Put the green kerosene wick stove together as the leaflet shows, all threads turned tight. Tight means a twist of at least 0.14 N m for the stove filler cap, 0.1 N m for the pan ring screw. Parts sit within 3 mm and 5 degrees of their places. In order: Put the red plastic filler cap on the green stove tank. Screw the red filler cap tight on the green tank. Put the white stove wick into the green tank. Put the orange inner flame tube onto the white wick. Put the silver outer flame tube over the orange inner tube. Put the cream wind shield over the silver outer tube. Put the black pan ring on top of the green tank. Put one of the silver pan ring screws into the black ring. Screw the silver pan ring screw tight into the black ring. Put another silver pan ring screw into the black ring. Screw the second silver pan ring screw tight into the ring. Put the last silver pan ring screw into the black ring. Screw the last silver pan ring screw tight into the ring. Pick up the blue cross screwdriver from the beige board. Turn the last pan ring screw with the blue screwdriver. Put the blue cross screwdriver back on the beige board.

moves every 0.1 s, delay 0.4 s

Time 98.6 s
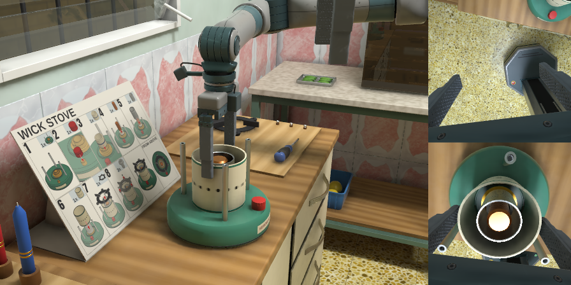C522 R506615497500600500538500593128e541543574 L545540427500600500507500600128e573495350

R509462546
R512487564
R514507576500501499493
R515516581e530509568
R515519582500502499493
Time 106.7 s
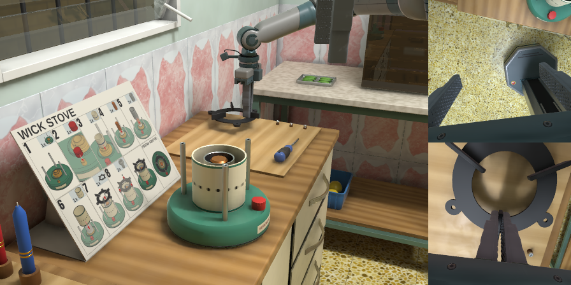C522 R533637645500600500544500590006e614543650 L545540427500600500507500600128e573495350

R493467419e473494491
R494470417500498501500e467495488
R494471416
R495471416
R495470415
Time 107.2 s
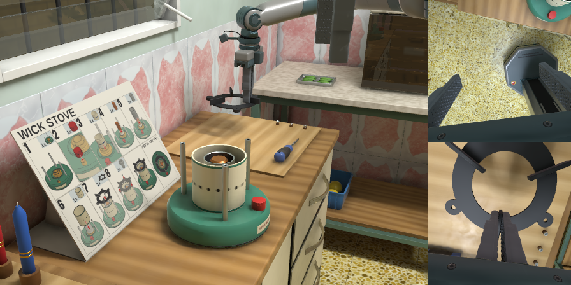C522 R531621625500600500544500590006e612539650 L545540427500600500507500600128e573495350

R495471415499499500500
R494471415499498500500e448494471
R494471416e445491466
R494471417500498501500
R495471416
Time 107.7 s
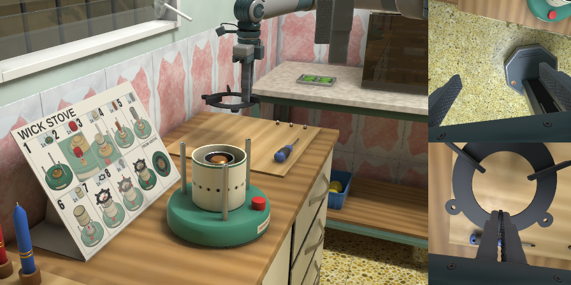C522 R528611594500600500543500590006e597537644 L545540427500600500507500600128e573495350

R494470417
R494470416500498501500
R494471417e446486443
R494471417e449485440
R494471417e452484436
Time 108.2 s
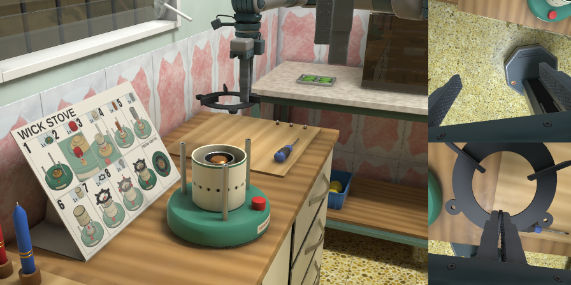C522 R525601562500600500541500591006e576534630 L545540427500600500507500600128e573496350

R495472417500499501500e455483431
R495471417e459482428
R494471417500498501500e464482428
R495472418e469482427
R495482421499498501500e474488428
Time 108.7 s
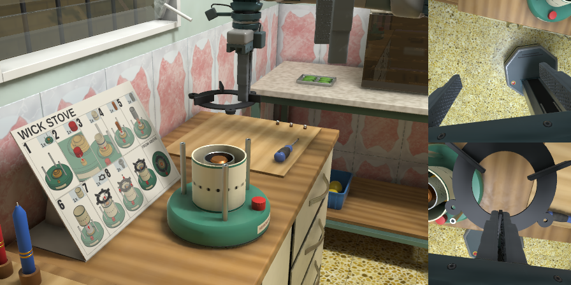C522 R521591530500600501540499592006e555528607 L545540427500600500507500600128e573495350

R496497427e479496433
R497523447
R498545470
R500551489
R501544499
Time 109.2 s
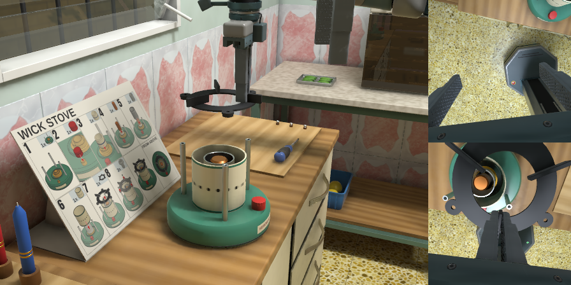C522 R518583496500600500538499593006e543523580 L545540426500600500507500600128e573495350

R501527502
hold
hold
hold
hold
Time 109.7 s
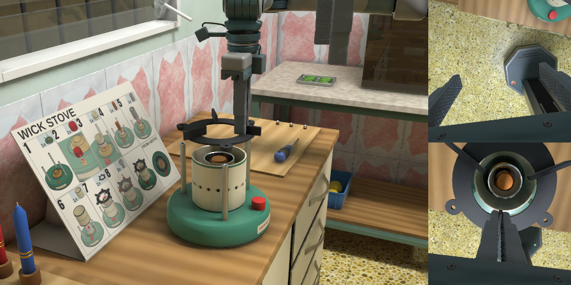C522 R517599491500600500538500593006e540532573 L544540427500600500507500600128e573495350

R501498502
hold
hold
R501497502
R502498503
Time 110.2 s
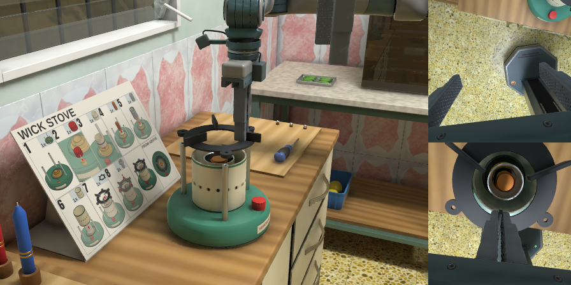C522 R517600491500600500538500593006e540533573 L545540427500600500507500600128e573495350

R502498504
hold
hold
hold
hold
R501501500
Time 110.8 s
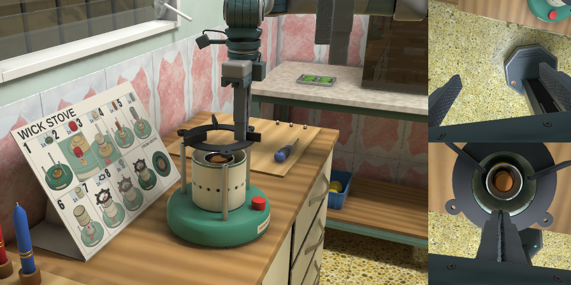C522 R518600492500600500538500593006e541533574 L545540427500600500507500600128e573495350

R500505500
R500511501
R500514501
R501514501
R501512501
hold
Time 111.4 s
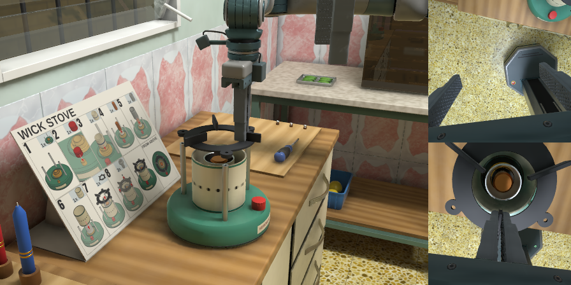C522 R517602492500600500538500593006e541534574 L545540427500600500507500600128e573495350

hold
hold
hold
R501499501500500501500
R501500501500500501516
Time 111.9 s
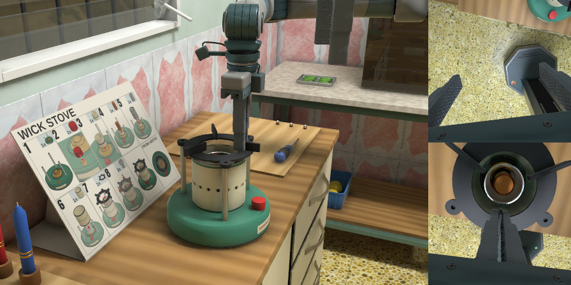C522 R517607492500600500538500593006e541537574 L545540427500600500507500600128e573495350

hold
hold
hold
hold
hold
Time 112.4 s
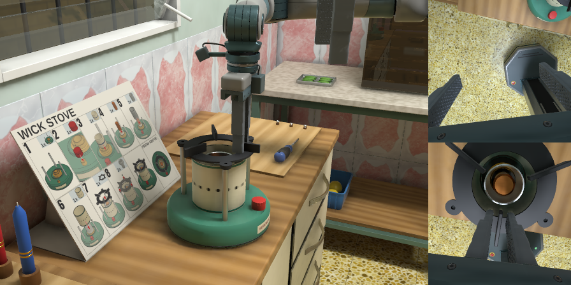C522 R517607492499600500538500593022e541537574 L545540427500600500507500600128e573495350

hold
R502490501
R502480501
R501459501e499475499 Le498501501
R502445504500500500508e500467501
R506443519500498500500e504467515
R511455537500497500500e510474534
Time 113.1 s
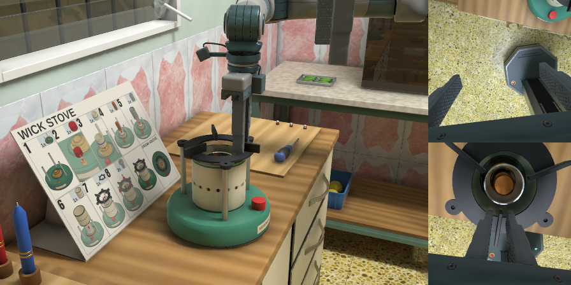C522 R517605492499600500538500593022e541536574 L545540427500600500507500600128e573495350

R516478557500495499500
R518499571500494499500
R520514578500493499500
R521522581500493499500
R522524581500493500500
